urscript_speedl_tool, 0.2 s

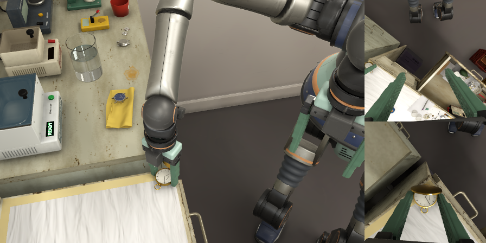R -50 739 458, 0 100 -1, 85 0 -53, 48. L 225 483 334, 0 100 0, 84 0 -55, 80. Camera 751, -1 76 65, 100 1 0

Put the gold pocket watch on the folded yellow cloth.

speedl(in_tool([0.001, -0.002, 0.000, 0.00, 0.00, 0.00]), a=5) # right
rq_move(138) # right
speedl(in_tool([0.000, 0.000, 0.000, 0.00, 0.00, 0.00]), a=5) # left
rq_move(0) # left
